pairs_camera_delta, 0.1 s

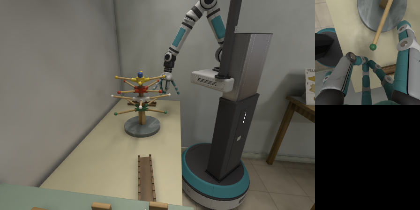R 51 -100 1151, -16 96 23, -33 -27 90, 3, tips 0 -11 142, 99 -32 139, 5 7 147, -9 3 146, -104 -34 137. Base. Camera 576, 0 -91 -41

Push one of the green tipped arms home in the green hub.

position x=+13 y=-20 z=+24 rotation rx=+0.0 ry=+0.1 rz=-0.1 grip=+42 thumb thumb_x=+0 thumb_y=-21 thumb_z=+4 index index_x=+12 index_y=-4 index_z=-9 middle middle_x=+13 middle_y=+18 middle_z=+2 ring ring_x=-10 ring_y=+20 ring_z=+2 little little_x=-10 little_y=-4 little_z=-8 | base forward=+0 left=+0 turn_left=+0.0
